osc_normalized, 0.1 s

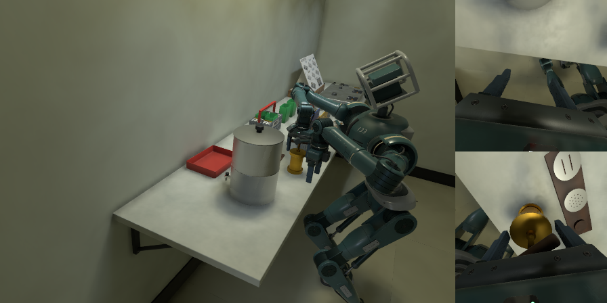R 345 -70 909, 0 0 -100, 78 -62 0, 93. L 341 224 947, -1 0 -100, -54 -84 0, 81. Base. Camera 701 1350 1574, -1 -90 -44, -100 -2 6

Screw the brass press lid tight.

[0.000, 0.000, 0.000, 0.000, 0.001, 0.006, -0.21, 0.000, 0.000, 0.000, 0.000, 0.000, 0.000, -0.47, 0.000, 0.000, 0.000]
